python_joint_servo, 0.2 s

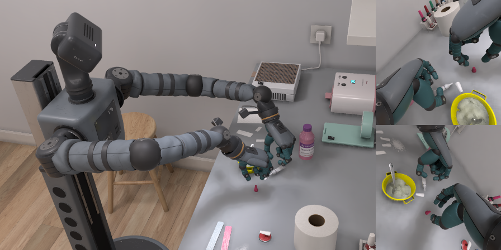R joints 104 4 -118 75 -99 40 -128, 535 90 66, 0 0 -100, 86 51 0, 25, tips 15 27 125, 23 67 125, 6 67 125, -10 41 66, -21 39 60. L joints 66 38 -55 63 84 -64 -13, 581 185 46, -11 -17 -98, -86 51 1, 12, tips 17 -28 106, 18 -66 107, 6 -44 75, -10 -40 66, -22 -39 60. Torso joints 605. Camera 768 -909 1041, -32 74 -60, 94 32 -11
right.servo_j([1.812, 0.066, -2.064, 1.314, -1.735, 0.697, -2.226])
right.gripper.move(0.025)
right.move_thumb(0.015, 0.027, 0.125)
right.move_index(0.023, 0.067, 0.125)
right.move_middle(0.006, 0.067, 0.125)
right.move_ring(-0.010, 0.041, 0.066)
right.move_little(-0.021, 0.039, 0.060)
left.servo_j([1.144, 0.668, -0.962, 1.092, 1.461, -1.115, -0.234])
left.gripper.move(0.012)
left.move_thumb(0.017, -0.028, 0.106)
left.move_index(0.018, -0.066, 0.107)
left.move_middle(0.006, -0.044, 0.075)
left.move_ring(-0.010, -0.040, 0.066)
left.move_little(-0.022, -0.039, 0.060)
torso.move(0.605)

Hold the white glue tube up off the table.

right.servo_j([1.804, 0.062, -2.069, 1.309, -1.743, 0.694, -2.217])
right.move_index(0.024, 0.067, 0.126)
left.servo_j([1.136, 0.665, -0.961, 1.088, 1.459, -1.108, -0.239])
left.move_index(0.018, -0.065, 0.108)
left.move_little(-0.021, -0.039, 0.060)
